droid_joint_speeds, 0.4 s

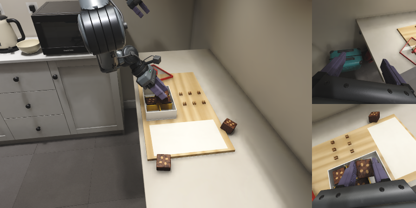R joints -5 54 -75 111 68 -56 -126, 276 -350 111, 56 -36 -74, -54 -84 0, 43. L joints 21 66 -43 84 -36 14 -136, 523 385 221, 49 -54 -68, -74 -67 0, 94. Torso joints 653. Base. Camera -89 -1013 626, 36 71 -61, 89 -45 0

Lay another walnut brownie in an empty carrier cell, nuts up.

[-0.03, -0.38, -0.12, -0.02, 0.27, 0.25, -0.68, 0.54, 0.00, 0.00, 0.00, 0.00, 0.00, 0.00, 0.00, 0.00, -0.001, 0.000, 0.000, 0.000]
